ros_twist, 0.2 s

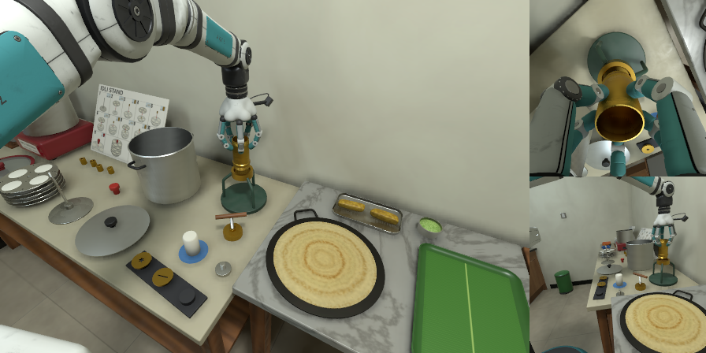R 782 -60 988, -1 0 -100, -96 28 1, 46, tips 0 -30 147, 30 -11 147, 18 26 147, -17 24 147, -28 -9 146. Base. Camera 104 -274 1383, 79 16 -59, 20 -98 0

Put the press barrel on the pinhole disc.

twist: {linear: {x: 0.005, y: -0.006, z: -0.020}, angular: {x: 0.01, y: -0.01, z: 0.00}}
gripper: {position: 0.030}
thumb: {thumb_x: 0.000, thumb_y: 0.000, thumb_z: 0.000}
index: {index_x: 0.000, index_y: 0.000, index_z: 0.000}
middle: {middle_x: 0.000, middle_y: 0.000, middle_z: 0.000}
ring: {ring_x: 0.000, ring_y: 0.000, ring_z: 0.000}
little: {little_x: 0.000, little_y: 0.000, little_z: 0.000}
cmd_vel: {linear: {x: 0.000, y: 0.000}, angular: {z: 0.00}}
